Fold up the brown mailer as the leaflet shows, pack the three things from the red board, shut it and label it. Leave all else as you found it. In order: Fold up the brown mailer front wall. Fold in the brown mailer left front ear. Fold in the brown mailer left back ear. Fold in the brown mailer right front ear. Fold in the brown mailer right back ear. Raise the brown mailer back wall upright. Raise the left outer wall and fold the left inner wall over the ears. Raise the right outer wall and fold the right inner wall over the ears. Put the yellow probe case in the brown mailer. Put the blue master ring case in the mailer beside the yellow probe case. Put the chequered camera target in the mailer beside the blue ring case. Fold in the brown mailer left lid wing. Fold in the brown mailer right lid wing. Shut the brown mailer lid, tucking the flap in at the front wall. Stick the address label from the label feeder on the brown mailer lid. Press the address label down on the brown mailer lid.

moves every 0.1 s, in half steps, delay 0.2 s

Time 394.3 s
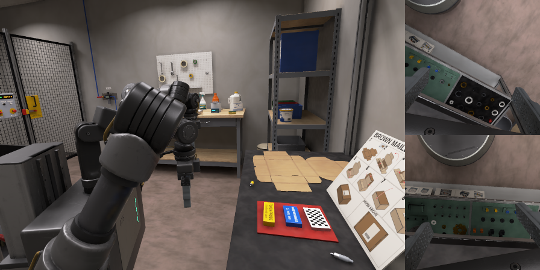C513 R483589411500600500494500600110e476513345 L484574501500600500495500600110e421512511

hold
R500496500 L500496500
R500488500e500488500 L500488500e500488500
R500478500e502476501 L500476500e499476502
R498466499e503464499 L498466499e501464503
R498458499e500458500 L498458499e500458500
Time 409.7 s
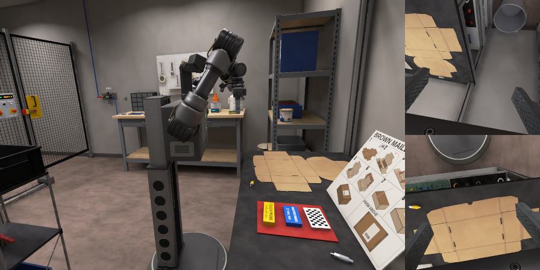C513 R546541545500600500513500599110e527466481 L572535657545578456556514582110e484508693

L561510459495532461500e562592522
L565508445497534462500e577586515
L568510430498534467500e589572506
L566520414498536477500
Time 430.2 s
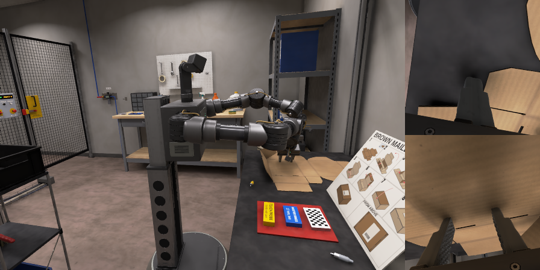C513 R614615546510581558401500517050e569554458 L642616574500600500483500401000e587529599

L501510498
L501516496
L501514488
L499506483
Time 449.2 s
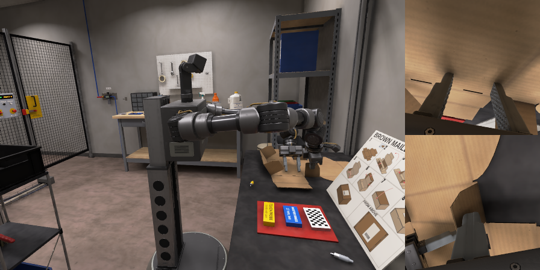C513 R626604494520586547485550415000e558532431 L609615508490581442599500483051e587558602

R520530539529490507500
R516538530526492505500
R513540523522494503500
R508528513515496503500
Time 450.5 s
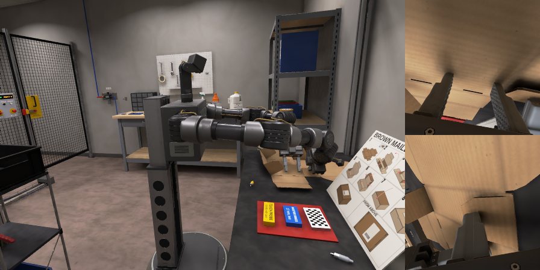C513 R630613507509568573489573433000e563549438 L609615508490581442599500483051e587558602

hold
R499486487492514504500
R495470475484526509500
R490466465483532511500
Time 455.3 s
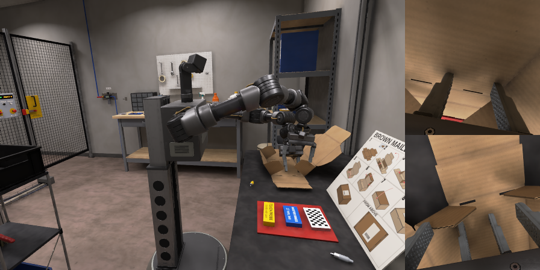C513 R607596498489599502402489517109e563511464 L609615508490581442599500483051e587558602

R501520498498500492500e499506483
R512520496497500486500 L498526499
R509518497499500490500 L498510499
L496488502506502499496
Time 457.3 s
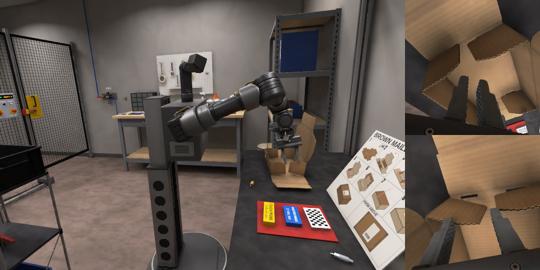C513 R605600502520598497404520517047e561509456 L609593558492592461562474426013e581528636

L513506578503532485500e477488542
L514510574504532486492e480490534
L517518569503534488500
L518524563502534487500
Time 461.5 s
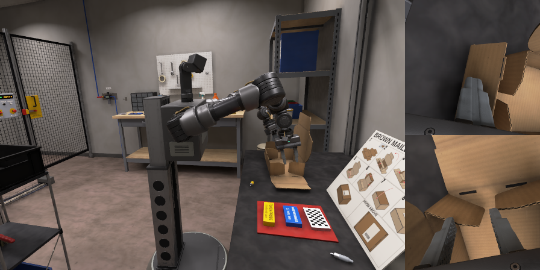C513 R604601503520598497403520517045e561509457 L615599573537587468483473405000e573529654

L497490465507500500540e514472457
L498498460504500501537
L498508460502500501500
L495514456
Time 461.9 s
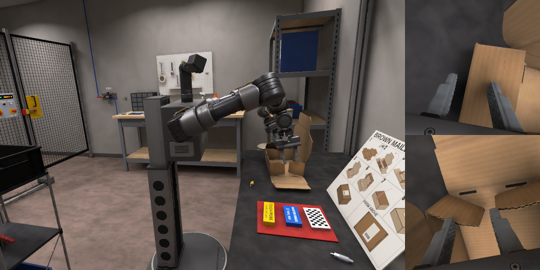C513 R604601503520598497403520517045e561509456 L614596567539589474483479404049e577522644

L497516455502500501484
L497516457508500498500
L499514466514500497500
L500510478513500499500
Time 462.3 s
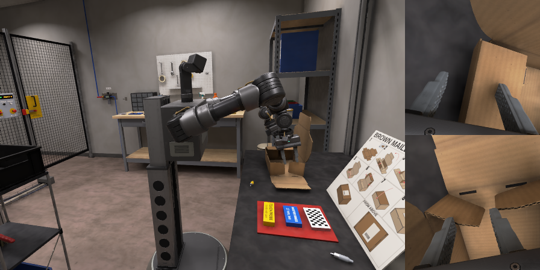C513 R604601503520598497403520517045e561509456 L612598558538589475483480404064e580522635

hold
R500522493499500504500
hold
hold
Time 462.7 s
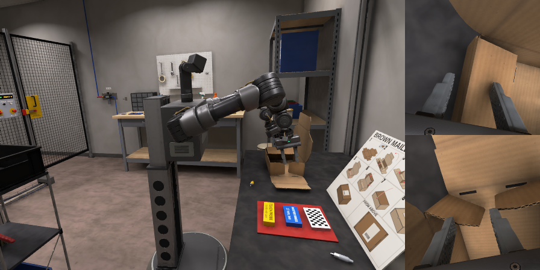C513 R604601503520598497403520517045e561509457 L612599554540590480483486402048e583520625

hold
L501518491516502498481
L498528484528502497480e508474409
R498522492 L500536486524502497500e503472420
L502540494e500488457
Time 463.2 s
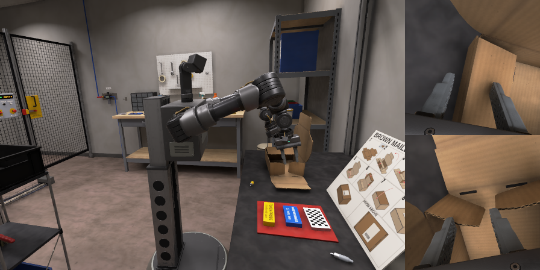C513 R604601503520598497404520517046e561509456 L612600554540590483482490402048e583520622

L503552499e506516480
L503560499499500502487
L505544503
L504532505501500503490
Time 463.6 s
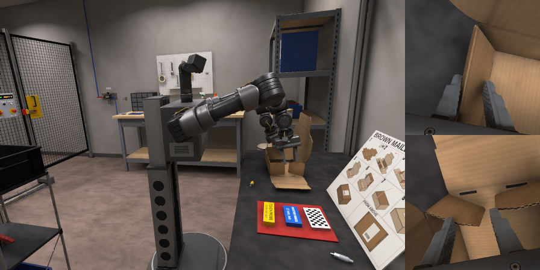C513 R604601502520598497404520516045e561509456 L611608552542590492481500402029e584518611

L504524508501500503490
L504516508501500503492
L504514505501500503494
L503514502501500503495
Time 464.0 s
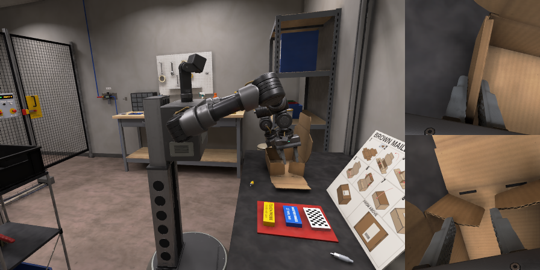C513 R604601502520598497403520517046e561509456 L611612554542590492482500402013e585521612

hold
L504516501
L504522501
L504530501502500501504
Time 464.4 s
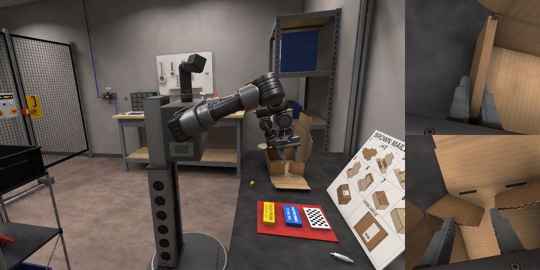C513 R604601502520598497403520517046e561509456 L611612554542590492482500402009e585521613

L504538501
L504542501
L503540502
L504536501
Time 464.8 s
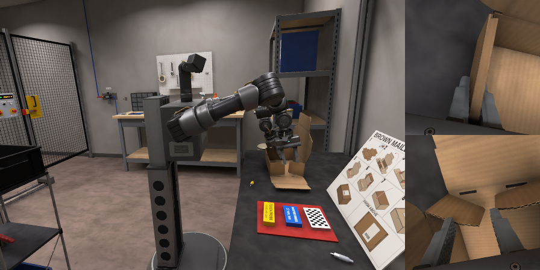C513 R604601502520598497404520517046e561510456 L611613554542590492481500402010e585522613

hold
L507530500498500496504
hold
hold
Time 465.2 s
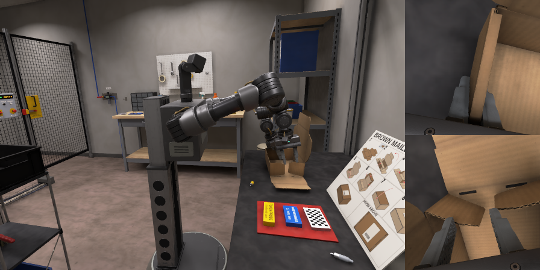C513 R604601502520598497404520517045e561510456 L611615554540591493482500402010e585523612

hold
L506504499500500500500
hold
hold
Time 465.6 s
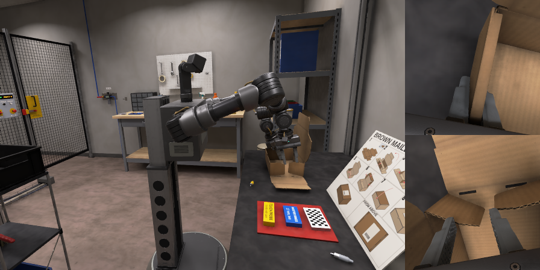C513 R604601502520598497403520516045e561510456 L611615554539592493482500402009e585523612

R500520493 L506504499
L502502497500500500500
hold
hold
hold
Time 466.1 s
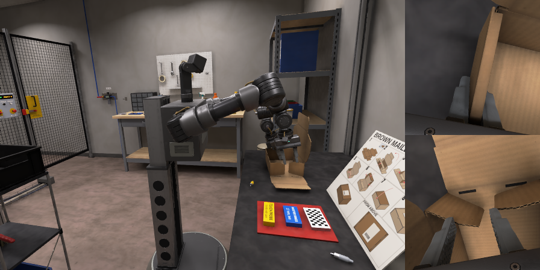C513 R604601503520598497403520516045e561509456 L611615554538592493482500402009e585523613

R499518490 L504502498500500500510
R496514473 L504502498500500500507
R493508452499500504500 L504506498
R493488442499492504500 L506524499501500496500
R494470448501482503492 L506540499500500493500
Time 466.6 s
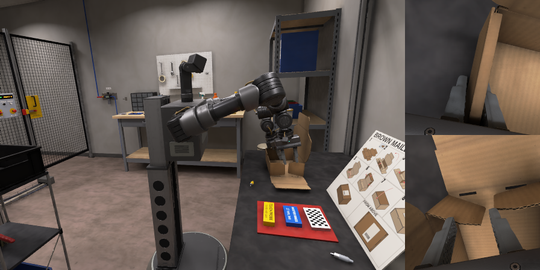C513 R603601500520598497403520516046e561509455 L611615554538592492482499402016e585523613

R494472458502472501500 L506542502500500493500
R494494465502466501487 L506540502
R499506466502464501500
R498506463502462501494 L509534501
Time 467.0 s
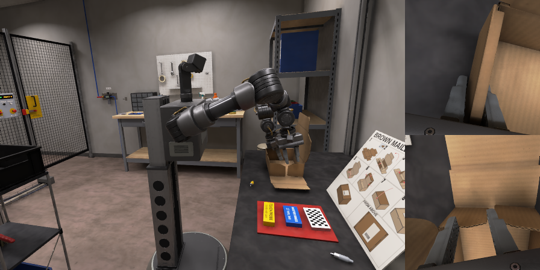C513 R601596490519598501402519501034e556506444 L611616554537593492481499402016e585524613

R497504465503462502500e475498457 L511524502
R496504466502464501496 L511512502
R496504466503464499500 L511502502
R495504468503464499495 L509494501
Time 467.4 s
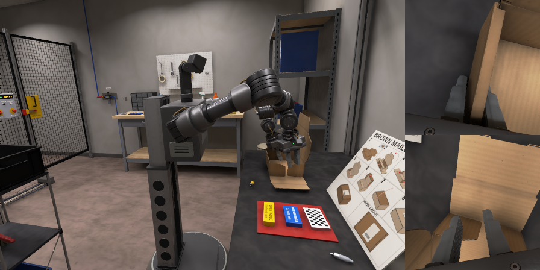C513 R599596482518598508405519474024e551507434 L610616554535593493481499402016e585524613

R494502465502462501500 L507494500
R492502466502462501495 L506498499498500492493
R492502466503464499500
R492502466503464499495 L502502501501500496484
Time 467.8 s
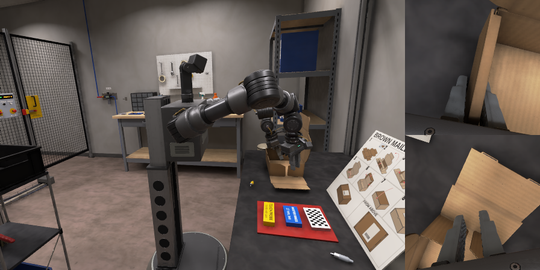C513 R598597475515598514416520450014e546507426 L611614554540592493481500402016e585523613

R492504466503464499500
R492504466503464499500
R492506466503464499500
R492510466503462499492e486518474
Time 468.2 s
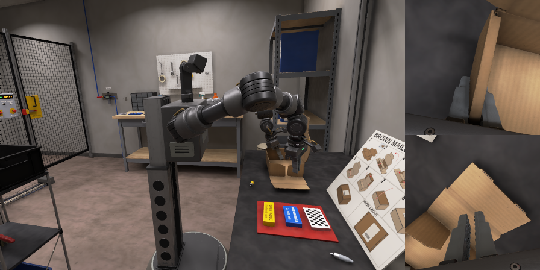C513 R596597468511597520432522430008e542509419 L611614554541591493481500402009e585523613

R492516468502464497500e489524476
R493524467503464495500
R495538471504464493500e493538474
R497552476506464492500e496548473
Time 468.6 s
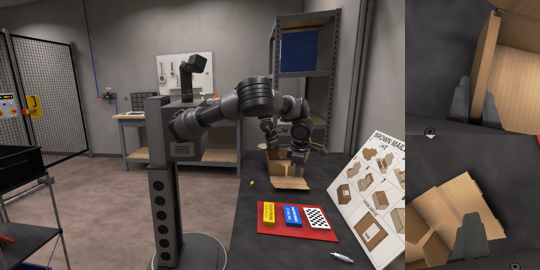C513 R594600461507597524454524414000e539512414 L611614554541591492481500402009e585523613

R499568483506470492500
R501576491504476493500 L502504501
R501550496503486495500
hold
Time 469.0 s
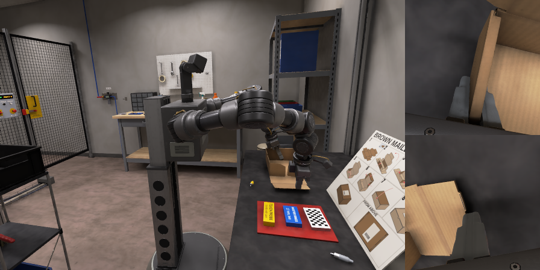C513 R593612456505595529478530407000e538521409 L611614554541591493481500402009e585523613

R499500502
hold
hold
hold
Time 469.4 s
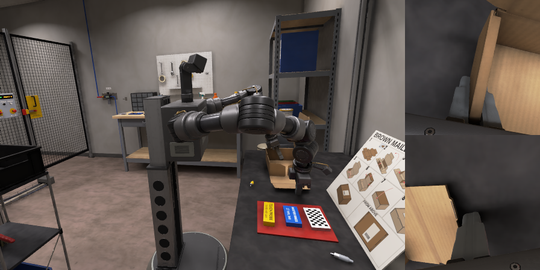C513 R593616456506595531482531407000e538525408 L611614554541591492481500402009e585523613

hold
R499498502
hold
hold
R500500500
